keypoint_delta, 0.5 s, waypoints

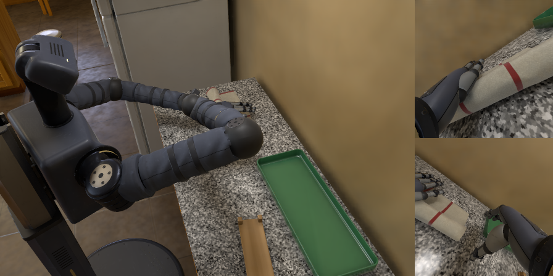R 35 821 927, 16 99 4, 96 -17 23, 96, tips 15 -11 123, 21 102 125, 4 104 125, -13 105 122, -28 103 103. L 34 938 1129, 41 91 1, -88 40 -24, 28, tips 56 -104 75, 27 -143 97, 5 -150 106, -17 -145 97, -40 -121 88. Base. Camera 1723, -5 66 75, 100 8 0

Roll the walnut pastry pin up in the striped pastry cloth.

R501501501499499499499499499t500500500i500501500m500500500r500500500l499500500 L539492510518495505508494503t500499500i500500500m500497496r500499500l500498497 B500500500
